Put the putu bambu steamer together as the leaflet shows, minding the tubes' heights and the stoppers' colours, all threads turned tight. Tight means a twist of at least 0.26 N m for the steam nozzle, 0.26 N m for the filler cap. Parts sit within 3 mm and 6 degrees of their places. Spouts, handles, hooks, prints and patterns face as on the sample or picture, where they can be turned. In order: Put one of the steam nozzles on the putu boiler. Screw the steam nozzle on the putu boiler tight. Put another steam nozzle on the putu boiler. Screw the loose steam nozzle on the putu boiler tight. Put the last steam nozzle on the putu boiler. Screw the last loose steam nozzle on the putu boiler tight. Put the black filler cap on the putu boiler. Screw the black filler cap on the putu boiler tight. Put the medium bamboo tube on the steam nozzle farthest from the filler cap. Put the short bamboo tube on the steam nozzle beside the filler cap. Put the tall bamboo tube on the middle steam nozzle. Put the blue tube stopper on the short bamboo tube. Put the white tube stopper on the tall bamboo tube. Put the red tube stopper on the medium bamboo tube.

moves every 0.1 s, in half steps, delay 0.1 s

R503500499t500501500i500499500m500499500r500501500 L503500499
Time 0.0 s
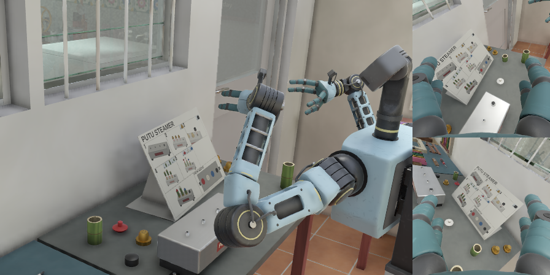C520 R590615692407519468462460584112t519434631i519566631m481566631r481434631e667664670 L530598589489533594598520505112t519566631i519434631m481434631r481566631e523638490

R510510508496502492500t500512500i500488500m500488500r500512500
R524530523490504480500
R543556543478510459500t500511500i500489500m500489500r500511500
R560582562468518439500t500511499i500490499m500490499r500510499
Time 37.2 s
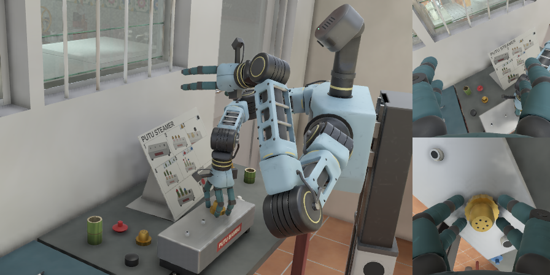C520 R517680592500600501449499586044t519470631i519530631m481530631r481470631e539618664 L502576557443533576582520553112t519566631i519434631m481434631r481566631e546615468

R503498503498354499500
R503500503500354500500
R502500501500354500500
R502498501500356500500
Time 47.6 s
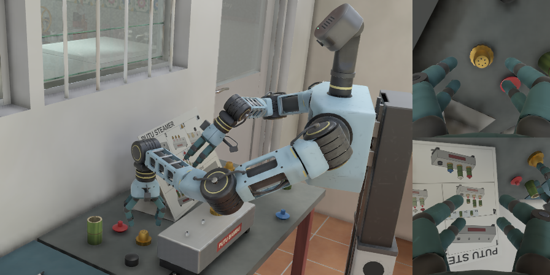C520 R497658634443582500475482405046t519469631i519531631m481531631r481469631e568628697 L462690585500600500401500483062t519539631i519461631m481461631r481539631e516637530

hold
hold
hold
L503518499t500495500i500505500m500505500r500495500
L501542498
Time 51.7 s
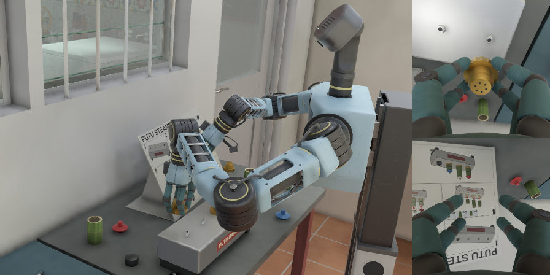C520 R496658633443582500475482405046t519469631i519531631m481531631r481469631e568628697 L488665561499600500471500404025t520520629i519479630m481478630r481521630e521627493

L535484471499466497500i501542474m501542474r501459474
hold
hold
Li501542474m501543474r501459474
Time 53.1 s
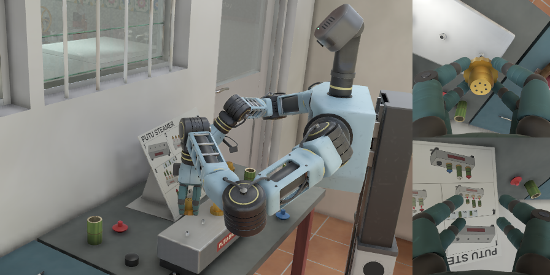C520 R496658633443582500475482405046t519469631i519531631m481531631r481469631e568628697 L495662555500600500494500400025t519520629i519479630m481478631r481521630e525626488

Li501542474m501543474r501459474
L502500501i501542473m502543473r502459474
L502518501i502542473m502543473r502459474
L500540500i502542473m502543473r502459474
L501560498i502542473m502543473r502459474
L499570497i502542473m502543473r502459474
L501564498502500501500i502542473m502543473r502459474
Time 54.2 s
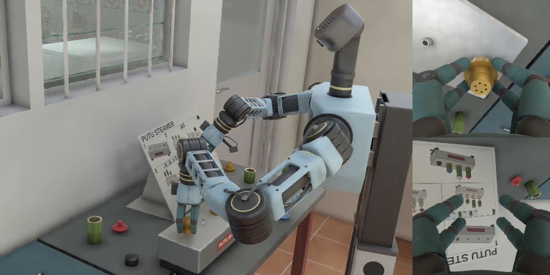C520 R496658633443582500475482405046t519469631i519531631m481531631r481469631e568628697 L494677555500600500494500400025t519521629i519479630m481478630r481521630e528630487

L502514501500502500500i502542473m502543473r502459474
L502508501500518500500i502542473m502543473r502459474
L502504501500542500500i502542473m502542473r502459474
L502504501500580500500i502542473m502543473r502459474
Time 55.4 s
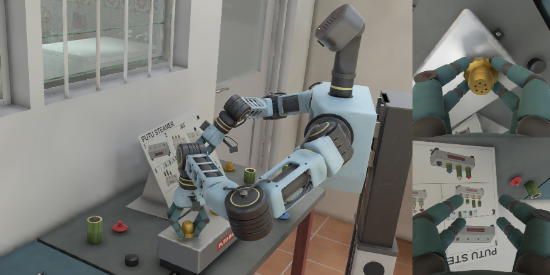C520 R496658633443582500475482405046t519469631i519531631m481531631r481469631e568628696 L494680555500600501401500486025t519521629i519479630m481478630r481520630e527627486

L502504501500652500500i502542473m502542473r502459474
L504502501500652500500i502542473m502542473r502459474
L504502501500650500500i502542473m502542473r502459474e494484498
L504502501500650500500i502542473m502542473r502459474
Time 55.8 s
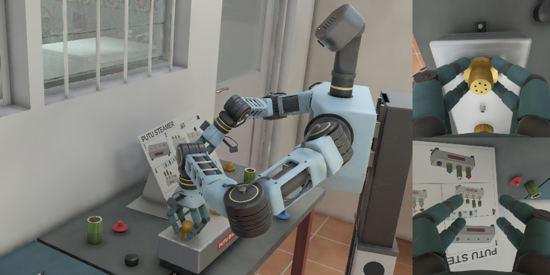C520 R496658633443582500475482405046t519469631i519531631m481531631r481469631e568628696 L494680555501600500423500564025t519520629i519479630m481478630r481520630e526625486

L504502501502650501500i502542473m502542473r502459474
L504502501502652501500i502542473m502542473r502459474
L504502501500652500500i502542473m502542473r502459474
L502502501500652500500i502542473m502542473r502459474
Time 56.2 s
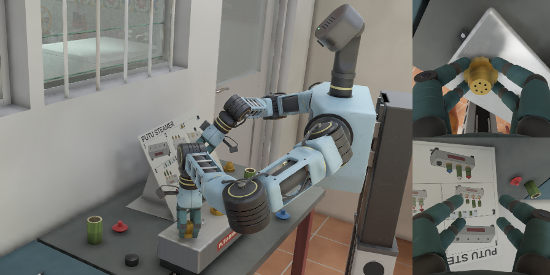C520 R496658633443582500475482405046t519469631i519531631m481531631r481469631e568628697 L494680555500600500506500600025t519520629i519479630m481478630r481520630e525622486

L502502501500650500500i502542473m502542473r502459474
L502502501500650500500i502542473m503542473r503459474
L502502501500650500500i503542473m503543473r503459474
L502502501500650500500i503542473m503542473r503459474
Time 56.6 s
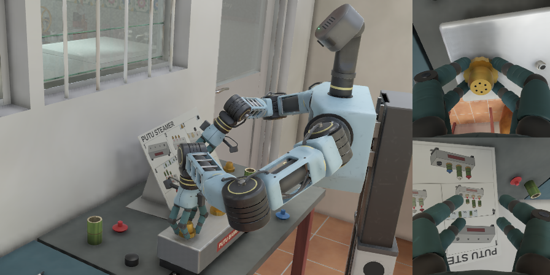C520 R496658633443582500475482405046t519469631i519531631m481531631r481469631e568628697 L495680555500600500577501563025t519520629i519479630m481478630r481520630e525621485

L502502501501650498500i503542473m503542473r503459474
L502502501501652498500i503542473m503542473r503459474
L502502501501652498500i503542473m503542473r503459474
L502502501500652500500i503542473m503542473r503459474e496486499
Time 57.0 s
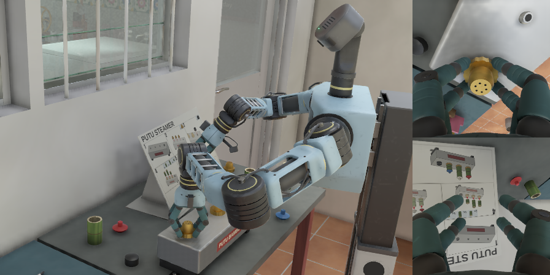C520 R496658633443582500475482405046t519469631i519531631m481531631r481469631e568628697 L495680555500600500599500485025t519521629i519479630m481478630r481520630e524620485

L502502501500642500500i503542473m503542473r503459474
L502502501500604500500i503542473m503542473r503459474
L502502501501560498500i503542473m503542473r503459474
Li503542473m503542473r503459474
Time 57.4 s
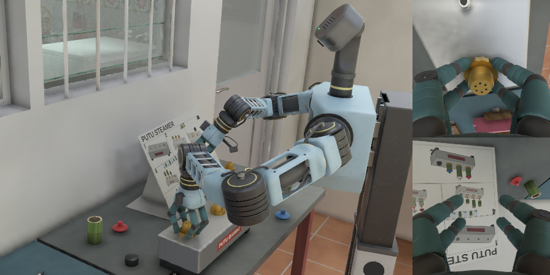C520 R496658633443582500475482405046t519469631i519531631m481531631r481469631e568628697 L494680555499600500568501427025t519521629i519479630m481478630r481520630e524618485

Li503542473m503542473r503459474
L502502501500502500500i503542473m503542473r503459474
Li503542473m503542473r503459474
Lt499486495i502524490m502524490r502477490
L502502501500498500500t500501500i500501500m500499500r500501500
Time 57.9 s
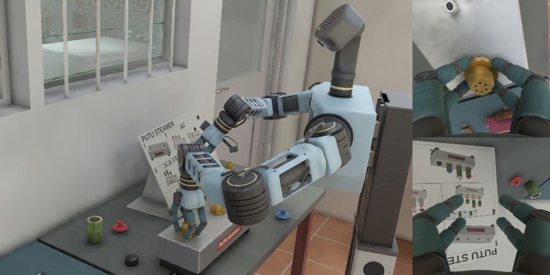C520 R496658633443582500475482405046t519469631i519531631m481531631r481469631e568628697 L494680555500600501560501420025t519521629i519479630m481478630r481520630e524618485

Lt500502500i500498500m500498500r500502500
L502502501500496500500t500503500i500496500m500496500r500503500
L502502501500472500500t500505500i500494500m500495500r500506500
L502502501500430500500t499506501i500493500m500494500r500507500
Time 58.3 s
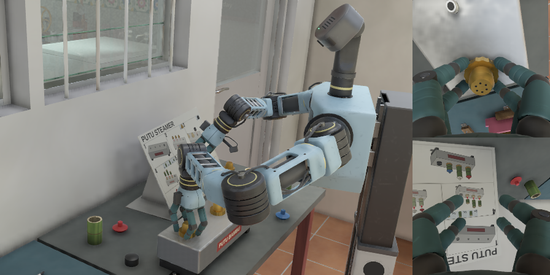C520 R496658633443582500475482405046t519469631i519531631m481531631r481469631e568628697 L494680555500600501561501421031t520524629i519476631m481475630r481524630e524618485

L502500501500390500500t499507502r500507501
L503498499500368500500t499502501i500497500m500498500r500503500
L504498499500360500500r500501501
L504500501500356500500t500499500
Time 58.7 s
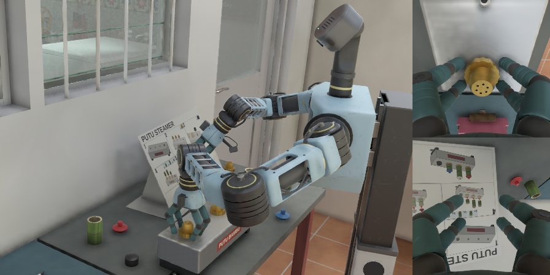C520 R496658633443582500475482405046t519469631i519531631m481531631r481469631e568628697 L494680555500600500594500467044t519531631i519470631m481470630r481530631e525619485

L502500501500356500500
L502500501500356500500m500500501r500499500
L502498501500356500500
L502498501500354500500
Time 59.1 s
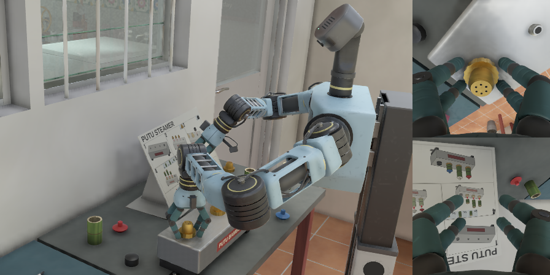C520 R496658633443582500475482405046t519469631i519531631m481531631r481469631e568628697 L494680555500600500589500545043t519530631i519470630m481470631r481530631e525621485

L502498501500354500500e499504504
L503500499500354500500
L503500499498356499500
L503500499498356499500
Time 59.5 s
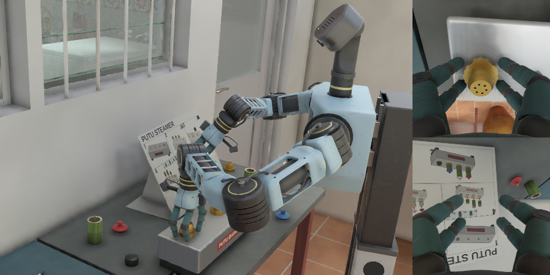C520 R496658633443582500475482405046t519469631i519531631m481531631r481469631e568628697 L494680555500600500538500592043t519530631i519470630m481470631r481530631e525622485

L502498501498356499500
L502498501499356502500
L502498501499356502500
L502500501499356502500
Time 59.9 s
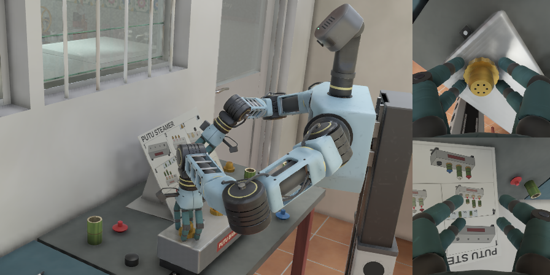C520 R496658633443582500475482405046t519469631i519531631m481531631r481469631e568628697 L494680555500600500451500587043t519530631i519470630m481470631r481530631e526624486

L502500501500356500500
L502500501500354500500
L502498501500354500500
L502498501500356500500
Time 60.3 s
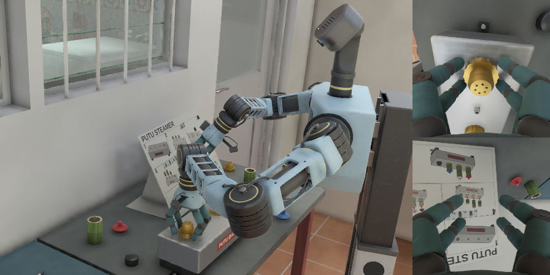C520 R496658633443582500475482405046t519469631i519531631m481531631r481469631e568628697 L494680555500600500406500535043t519530631i519470630m481470631r481530631e526626486

L502498501500380500500
L503500499500422500500
hold
hold
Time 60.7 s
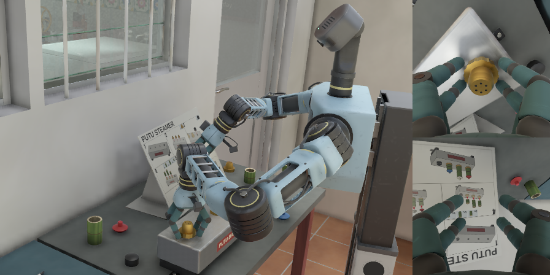C520 R496658633443582500475482405046t519469631i519531631m481531631r481469631e568628697 L494680555500600500406500467043t519530631i519470630m481470631r481530631e527628486

hold
hold
L502498501500502500500t500495500i500504501m500506500r500495500
hold
L502498501500504500500t500495500i500504501r500495500
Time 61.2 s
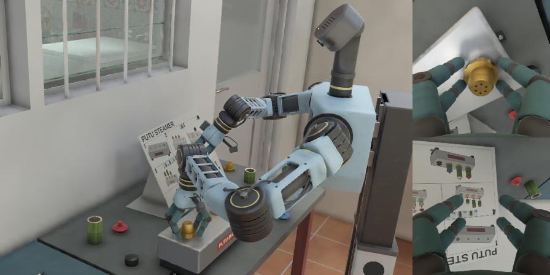C520 R496658633443582500475482405046t519469631i519531631m481531631r481469631e568628697 L494680555500600500407500462040t519528631i519471631m481473631r481528631e527628486

L502500501500504500500t500495500i500505500m500506500r500495500
L502500501500504500500t500495500i500506500m500506500r500495500
L502500501500510500500t500501500i500501500m500501500r500495500
L502500501500540500500t500489496i500518494m500518493r500483494
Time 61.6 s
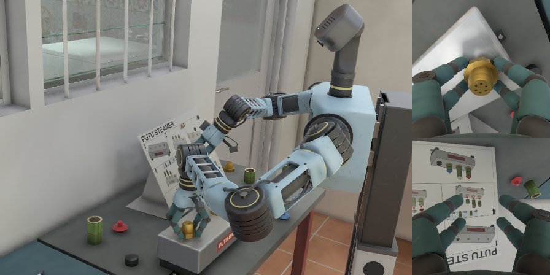C520 R496658633443582500475482405046t519469631i519531631m481531631r481469631e568628697 L494680555500600500407500464032t519524631i519475632m481477632r481524631e527628486

L502500501500576500500t500478491i500534484m500534483r500467484
L502500501500608500500t500473488i500540478m500539478r500461478e492484499
L502498501500628500500t499474488i500540478m500539477r500461478
L503498499500636500500t499472486i500542474m500542473r500459474
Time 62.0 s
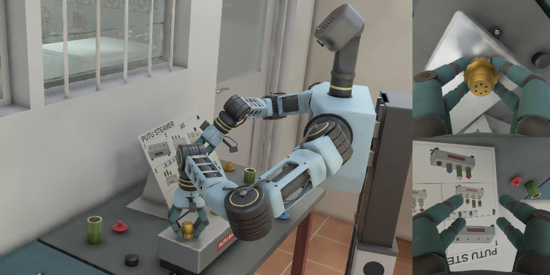C520 R496658633443582500475482405046t519469631i519531631m481531631r481469631e568628697 L494680555501600500400501496027t519521630i519478631m481479631r481521630e527627486

L503498499500640500500
L503496499500642500500t499473487
L503496499501642503500i500542474
L502496501502642501500
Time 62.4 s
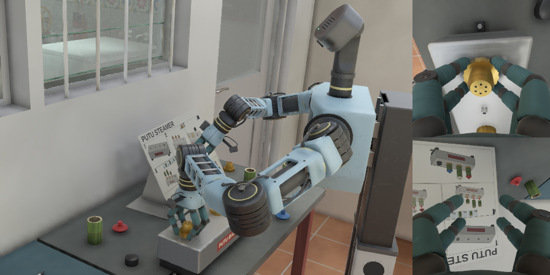C520 R496658633443582500475482405046t519469631i519531631m481531631r481469631e568628697 L495681555501600500432501573026t520520629i519478630m481480630r481520630e526624486

L502496501502642501500
L500496500500642500500
L500496500502642501500
L500496500502642501500
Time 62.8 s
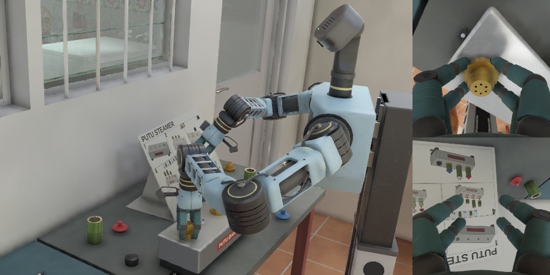C520 R496658633443582500475482405046t519469631i519531631m481531631r481469631e568628697 L495681555500600499504501600026t520520629i519478630m481480630r481520630e525623486

L500496500502642501500
L500496500502642501500
L502496501500642500500
L502496501500642500500
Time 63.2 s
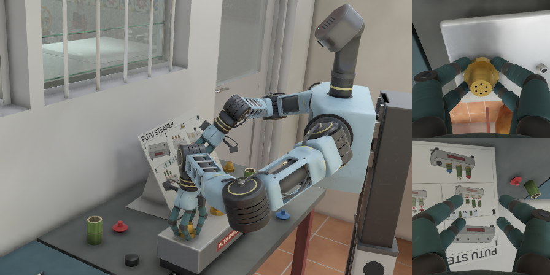C520 R496658633443582500475482405046t519469631i519531631m481531631r481469631e568628697 L495681555500600500567500574026t520520629i519478630m481480630r481520630e525622485

L501496503500642500500
L501496503502642501500e496484501
L501496503502642501500
L501496503501642498500
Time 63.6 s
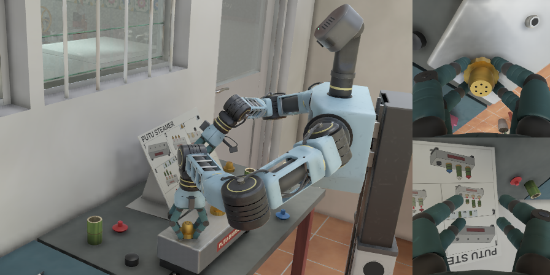C520 R496658633443582500475482405046t519469631i519531631m481531631r481469631e568628697 L494681555499600500600501505026t520520629i519478630m481480630r481520630e525620485

L501496503500634500500
L501496503500598500500
hold
hold
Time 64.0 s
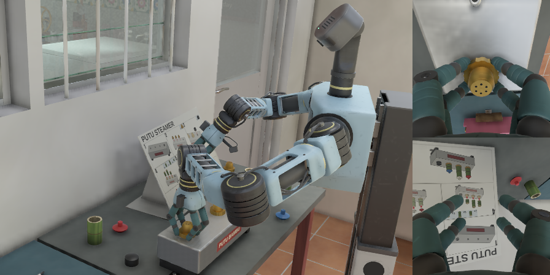C520 R496658633443582500475482405046t519469631i519531631m481531631r481469631e568628697 L494681555499600500575501433026t520520629i519478630m481480630r481520630e524618485

hold
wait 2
Lt499486495i501524490m501523490r501477490
Lt499500500i500501500m500499500r500500499
L504494501500496500500t500502500i500498500m500498500r500502500
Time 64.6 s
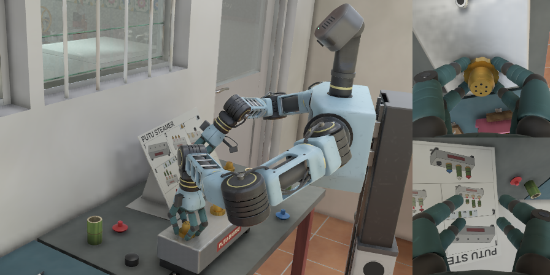C520 R496658633443582500475482405046t519469631i519531631m481531631r481469631e568628697 L494681555499600501571501430026t520521629i519478630m481480630r481520630e524618485

L504494501500488500500t500503500i500496500m500496500r500503500
L504496501500454500500t500505500i500494500m500493500r500506500
L504496501500412500500t499507501i500494500m500492500r500507500
L504498501500380500500t499506501i500495500m500493500r500507500
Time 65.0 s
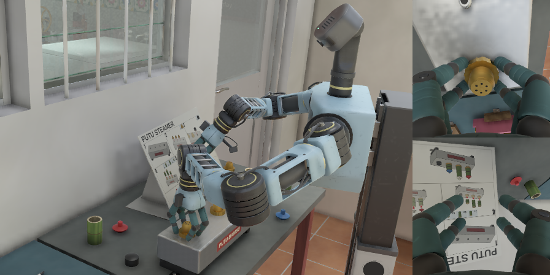C520 R496658633443582500475482405046t519469631i519531631m481531631r481469631e568628697 L494680555499600501579501439037t520526630i519473631m481474631r481526631e524619485

L502498501500366500500t499502501i500498500m500497500r500504500
L502500501500362500500r500501500
L500500500500360500500
L503500499500360500500
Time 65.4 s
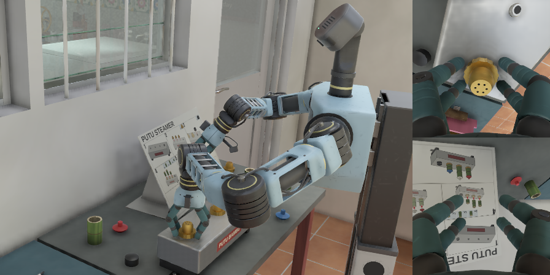C520 R496658633443582500475482405046t519469631i519531631m481531631r481469631e568628697 L494680555499600500600501498043t519530631i519470631m481470631r481531631e525620485

L503498499500360500500
L503498499500360500500e499504502
L502498501500360500500
L502500501500360500500
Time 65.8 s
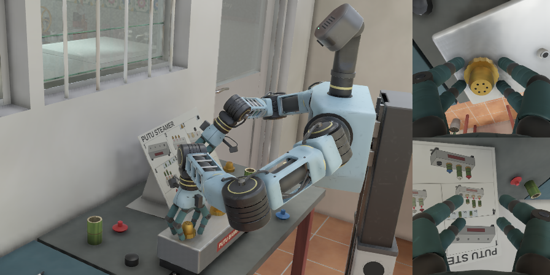C520 R496658633443582500475482405046t519469631i519531631m481531631r481469631e568628697 L494680555500600500572500569043t519530631i519470631m481470631r481531631e525621485

L502498501500360500500
L502500501500360500500
L502498501500360500500
L502500501500360500500
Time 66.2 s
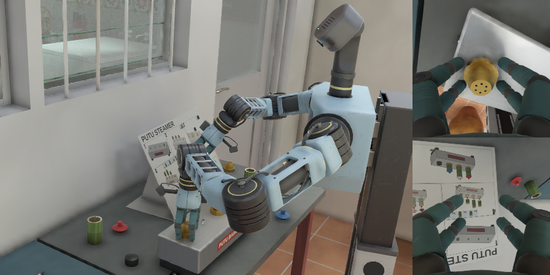C520 R496658633443582500475482405046t519469631i519531631m481531631r481469631e568628697 L494680555500600500503500600043t519530631i519470631m481470631r481531631e525623485

L503498499500360500500
L503498499498360499500
L503498499498360499500
L502500501498360499500
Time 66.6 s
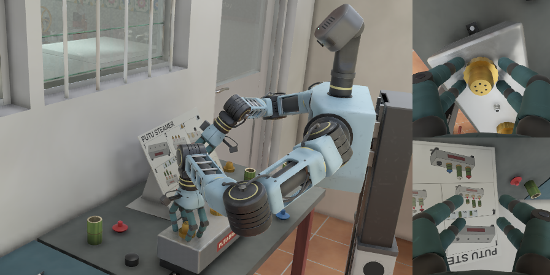C520 R496658633443582500475482405046t519469631i519531631m481531631r481469631e568628697 L494680555500600500425500566043t519530631i519470631m481470631r481531631e526625486

L502500501500360500500
L502500501499360502500
L504498501500368500500e501506503
L504498501500404500500
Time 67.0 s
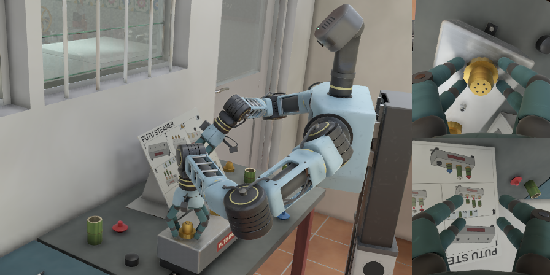C520 R496658633443582500475482405046t519469631i519531631m481531631r481469631e568628697 L494680555500600500400500504043t519530631i519470631m481470631r481531631e527627486

L502498501500446500500
hold
hold
hold
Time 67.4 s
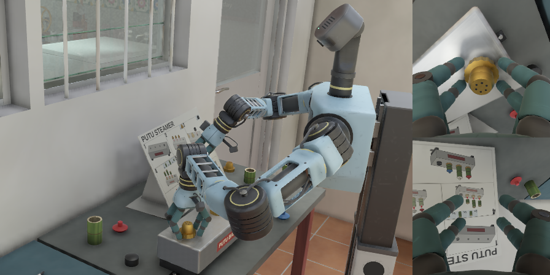C520 R496658633443582500475482405046t519469631i519531631m481531631r481469631e568628697 L494680555500600500407500462043t519530631i519470631m481470631r481531631e527627486

hold
Lt500495500i500505500m500505500r500496500
L502500501500502500500
Lt500495500r500496500
L502500501500504500500t500495500i500505500m500504500r500496500
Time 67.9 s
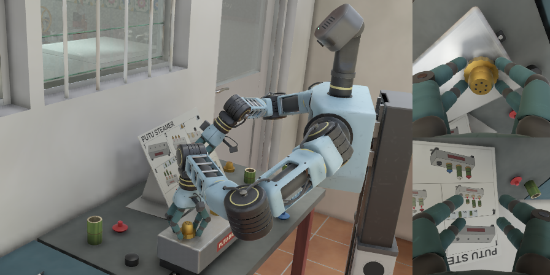C520 R496658633443582500475482405046t519469631i519531631m481531631r481469631e568628697 L494680555500600500407500463035t519525631i519474631m481474631r481527631e527627486

L503498499500504500500t500497500i500499500m500504500r500496500
L503498499500512500500t500500499i500499500m500504500r500496500
L502498501500540500500m500501500r500496500
L504500501500576500500t500493498i500509498m500508498r500493498
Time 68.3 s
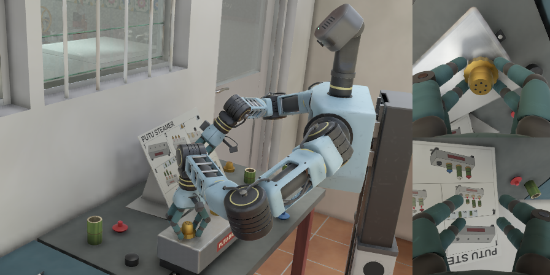C520 R496658633443582500475482405046t519469631i519531631m481531631r481469631e568628697 L494680555501600500405501469035t519524631i519473631m481476631r481524631e527627486

L504500501500608500500t500483495i500524492m500522492r500479492
L503500499500628500500t500476491i500534485m500533484r500468485
L502498501500636500500t500475489i500535482m500535481r500465482
L502498501500640500500t499473487i500538479m500538478r500463479
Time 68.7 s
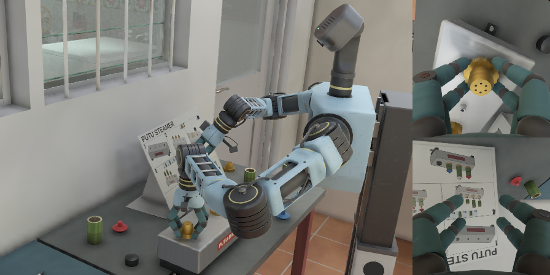C520 R496658633443582500475482405046t519469631i519531631m481531631r481469631e568628697 L494680555501600500403501523027t519521630i519478630m481479630r481521630e526626486

L503498499502642501500t499471486i500541476m500541475r500460476
L503498499502642501500t499472486m500541474r500461476
L503498499502642501500i500541475
L503498499499642502500
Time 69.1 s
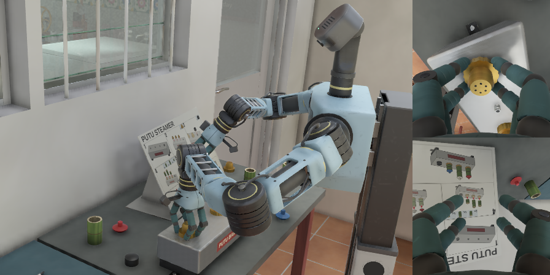C520 R496658633443582500475482405046t519469631i519531631m481531631r481469631e568628697 L495681555501600500456500590025t520520630i519478630m481480630r481520630e526624486

L500498500502642501500
L500496500502642501500
L500496500502642501500
L500498500500642500500
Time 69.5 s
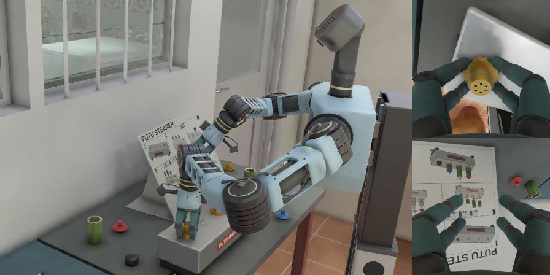C520 R496658633443582500475482405046t519469631i519531631m481531631r481469631e568628697 L495681555500600500524500597025t520520630i519478630m481480630r481520630e525623486

L500498500500642500500
L500496500500642500500
L500496500502642501500e496484499
L502496501502642501500
